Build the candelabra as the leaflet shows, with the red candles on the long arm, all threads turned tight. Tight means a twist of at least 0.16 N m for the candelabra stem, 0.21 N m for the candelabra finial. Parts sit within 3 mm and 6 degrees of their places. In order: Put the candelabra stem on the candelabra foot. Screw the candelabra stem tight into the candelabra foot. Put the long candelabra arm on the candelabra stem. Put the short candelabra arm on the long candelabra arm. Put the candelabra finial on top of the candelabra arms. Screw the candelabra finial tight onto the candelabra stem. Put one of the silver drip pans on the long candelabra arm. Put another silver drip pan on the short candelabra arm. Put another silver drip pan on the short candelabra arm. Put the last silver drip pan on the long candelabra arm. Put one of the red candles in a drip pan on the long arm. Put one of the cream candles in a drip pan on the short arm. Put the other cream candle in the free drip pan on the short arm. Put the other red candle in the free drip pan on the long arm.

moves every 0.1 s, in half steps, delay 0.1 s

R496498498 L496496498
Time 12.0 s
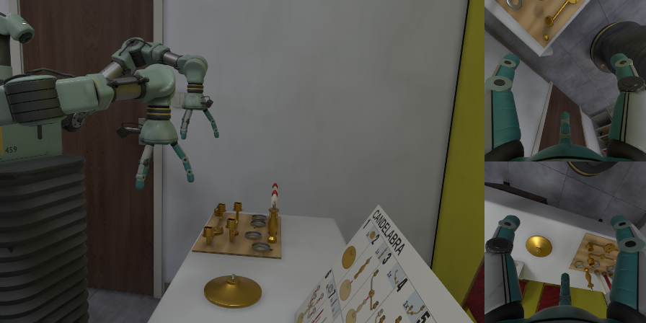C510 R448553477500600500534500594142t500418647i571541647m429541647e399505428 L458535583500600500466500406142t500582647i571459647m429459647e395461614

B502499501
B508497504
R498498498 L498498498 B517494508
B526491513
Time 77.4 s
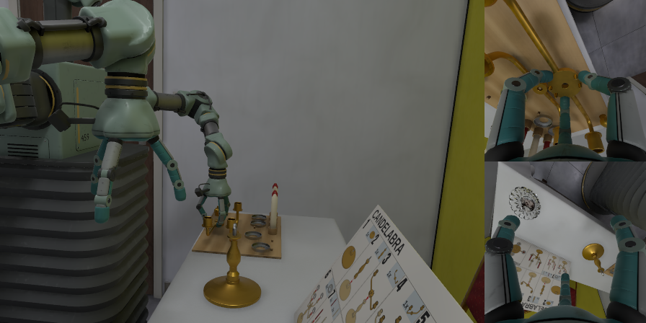C510 R457539383500600500511500599142t500418647i571541647m429541647e413498331 L483601542500600500401500513047t500532646i527485646m473483646e458508597

L512402417
L516414395
L517428379e582458408
L519438373
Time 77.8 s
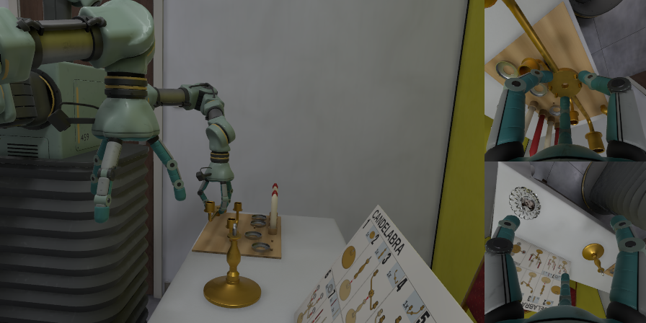C510 R457539383500600500511500599142t500418647i571541647m429541647e413498331 L485586529500600500401500513047t500532646i526485646m472484646e464501592

L521442371500498500500
L519444371
L519442371
L519442371
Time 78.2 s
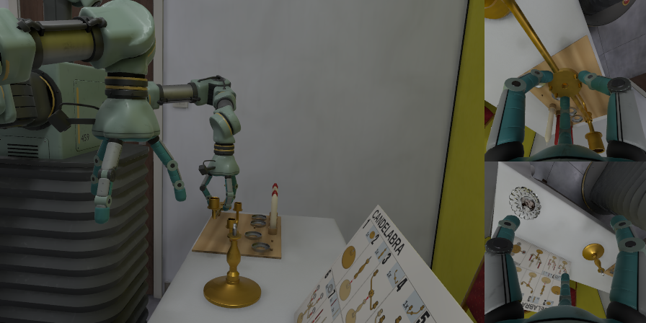C510 R457540383500600500511500599142t500418647i571541647m429541647e413498331 L489576505500600501401500512047t500532646i526485646m472484646e479494570

L519442371i473512487
L519444371
L519444373
L519442373
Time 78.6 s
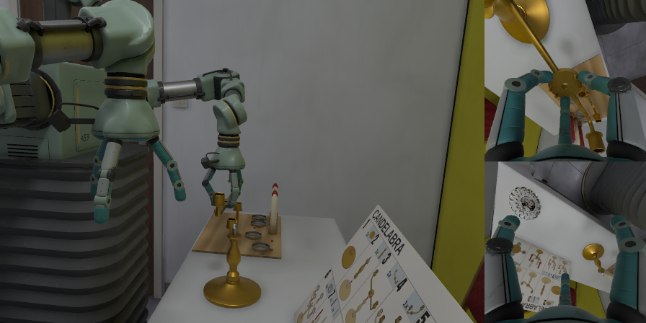C510 R457540383500600500511500599142t500418647i571541647m429541647e413498331 L493568483500600501401499512047t500532646i526485646m472484646e487489550

L519442373
L519444375
L517450383
L516460395
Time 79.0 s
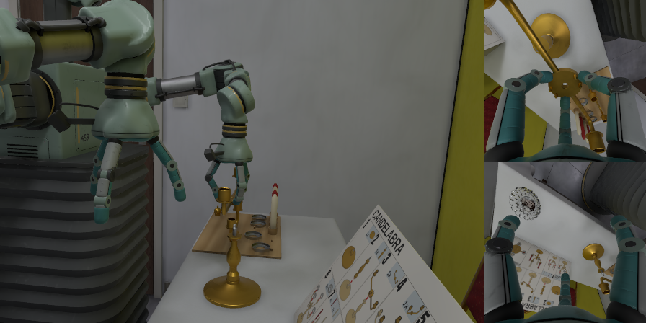C510 R457540383500600500511500599142t500418647i571541647m429541647e413498331 L497559463499600501401499512047t500532646i526485646m472484646e489485531

L511492419498498498500
L508524444
L505544470
L501546488500500500500m527515487
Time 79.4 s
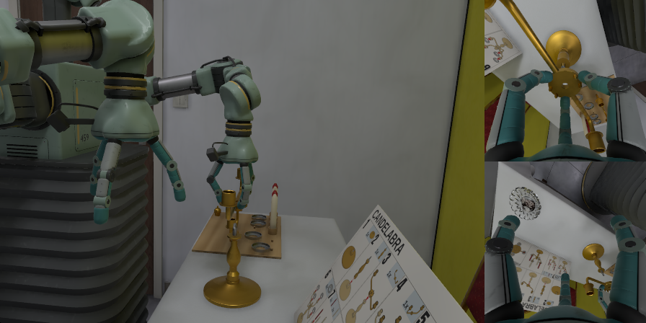C510 R457540383500600500511500599142t500418647i571541647m429541647e413498331 L499561451500600500401500511047t500532646i526485646m472484646e489487519

L500532498
hold
L498504500
L496500502
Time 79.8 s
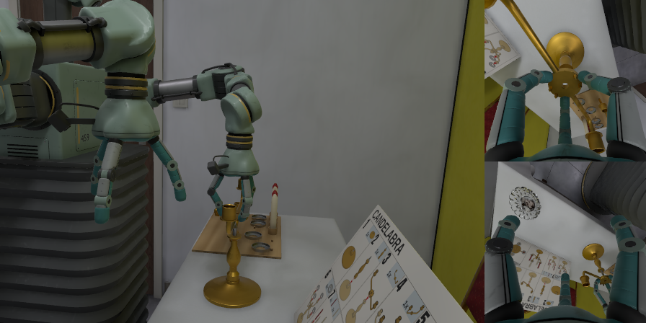C510 R457540383500600500511500599142t500418647i571541647m429541647e413498331 L499566450500600501401499511047t500532646i526485646m472483646e490490518

hold
hold
L498498504
hold
hold
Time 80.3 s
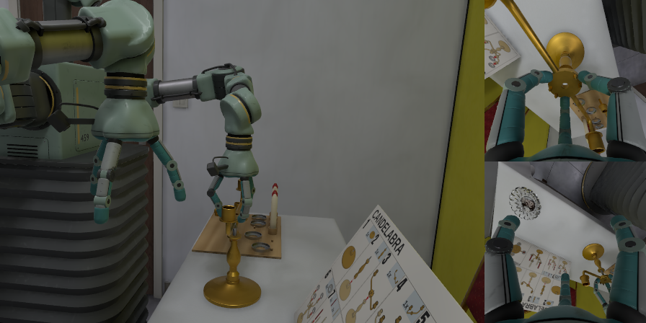C510 R457540383500600500511500599142t500418647i571541647m429541647e413498331 L499566450500600501401500511047t500532646i526485646m472483646e490490518

hold
hold
Li472512487m527515486
hold
L496494504
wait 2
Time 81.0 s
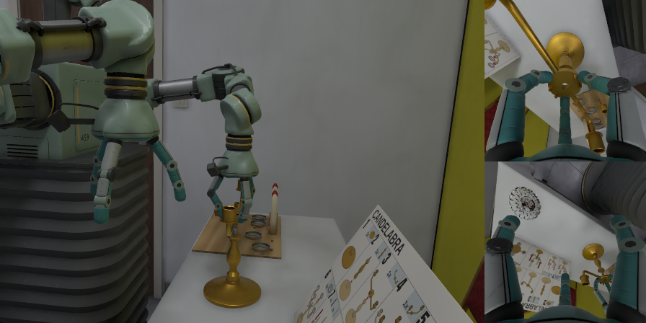C510 R457540383500600500511500599142t500418647i571541647m429541647e413498331 L499566451500600501401499511047t500531646i526484646m472483646e490490518

hold
L496506502500498498500
L496514502500496498500
L494522502
L496520502
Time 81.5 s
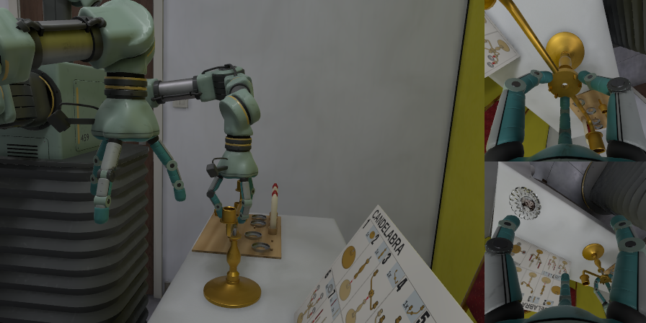C510 R457540383500600500511500599142t500418647i571541647m429541647e413498331 L498568451500600501400500510047t500531646i526484646m472483646e490491518

L496512502
L498504502
hold
hold
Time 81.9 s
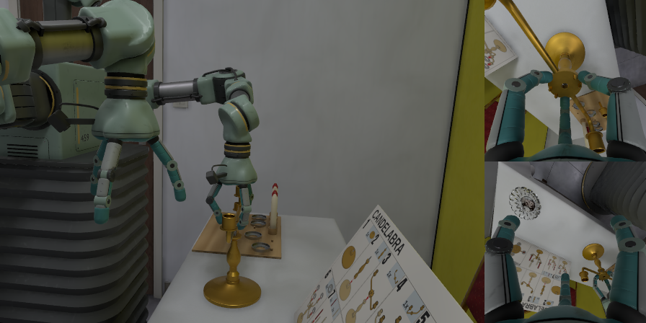C510 R457540383500600500511500599142t500418647i571541647m429541647e413498331 L498570451500600501400500509047t500531646i526484646m472483646e490493518

hold
L498504502t500480492i473512487m528514487
L498512502
L498518502
L498520502
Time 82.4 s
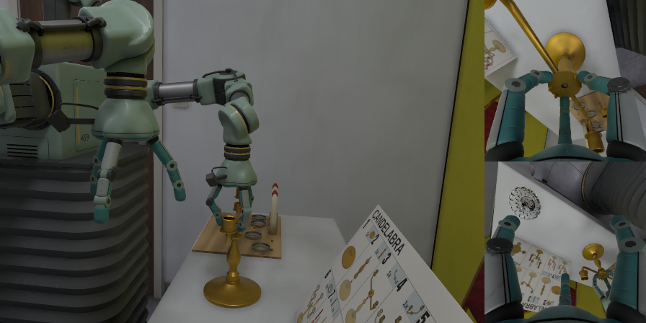C510 R457540383500600500511500599142t500418647i571541647m429541647e413498331 L498572451500600501400500509047t500531646i526484646m472483646e490494518

L498518502
L498518504
hold
hold
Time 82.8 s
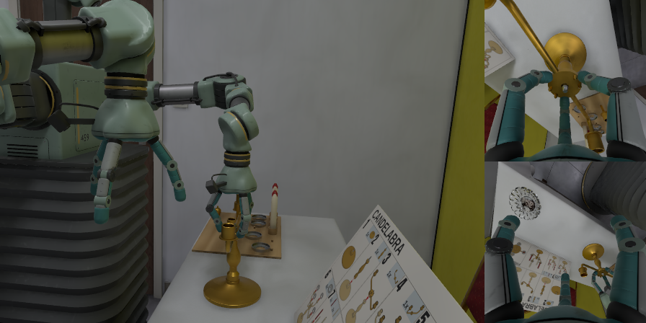C510 R457540383500600500511500599142t500418647i571541647m429541647e413498331 L498576451500600501400500510047t500531646i526484646m472483646e490496518

L498498502
hold
Li472511486
hold
L498498502t500485495i476511490m524512490
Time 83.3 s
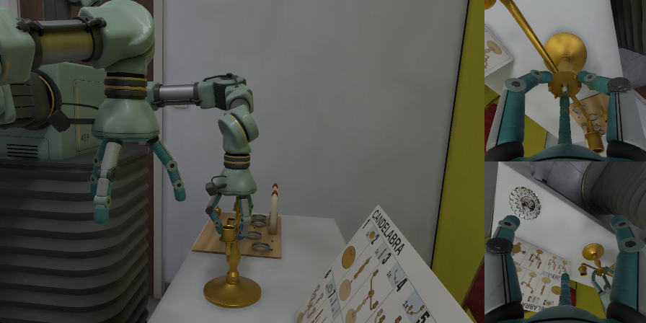C510 R457540383500600500511500599142t500418647i571541647m429541647e413498331 L498576451500600501400500509047t500531646i526484646m472483646e490497517

Lt500499502i491502500m510505499
Lt500524506i518489506m485491505
Lt500541503i537480503m465481502
Lt500543498i538480499m459478498
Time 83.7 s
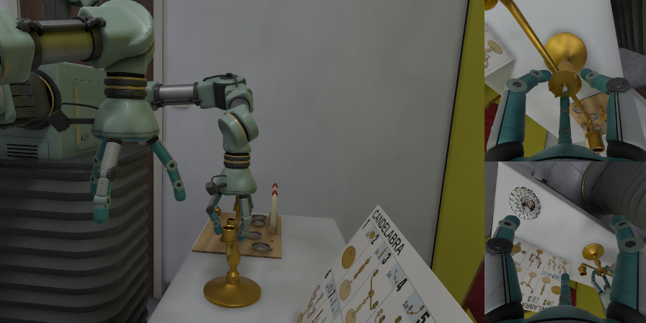C510 R457540383500600500511500599142t500418647i571541647m429541647e413498331 L498576451501600501400500509066t500544651i533479651m466479650e490496517

Lt500528495i528486495
Lt500513496i515492495m486492496
hold
Lt500501500
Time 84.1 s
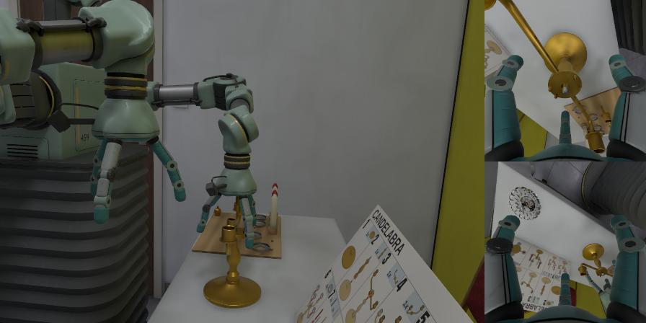C510 R457540383500600500511500599142t500418647i571541647m429541647e413498331 L498576451500600501400500509142t500581647i569460647m430459647e490497517

L496484504t500487501i493504500m507504500
L498460504t500484500i490506500m510506500
L498430504t500489499i490506500m509506500
L498400504t500495499i491505500m509505500
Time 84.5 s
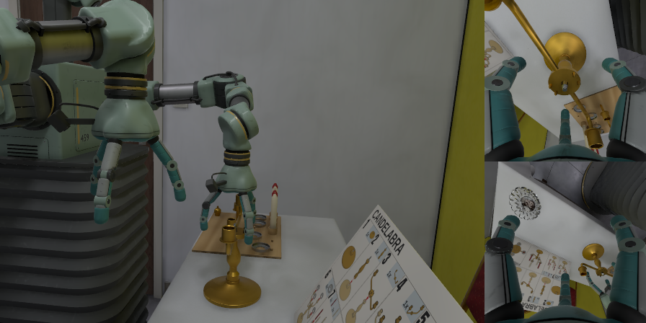C510 R457540383500600500511500599142t500418647i571541647m429541647e413498331 L498573451500600501400500509124t500568647i562464647m438464647e490495518

L497384516t500497500i491505500m509505500
L498378538t500496500i490505500m509505500
L499396570t500495500i491505500m509505500
L500426600t500493500i491506500m509505500
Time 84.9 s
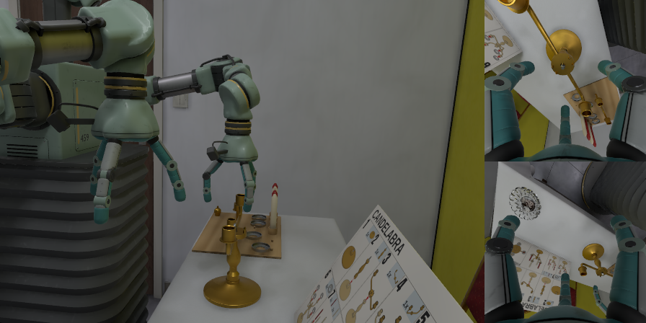C510 R457540383500600500511500599142t500418647i571541647m429541647e413498331 L498556454501600500400501509105t500563647i551470647m448470647e489484521

L501462622500502500500t500492500i491506500m509505500e489480615
L502492634t500492500i490506499m509506500
L502510638t500492500i490506495m510506496
L502518638t500492500i489506490m510506492
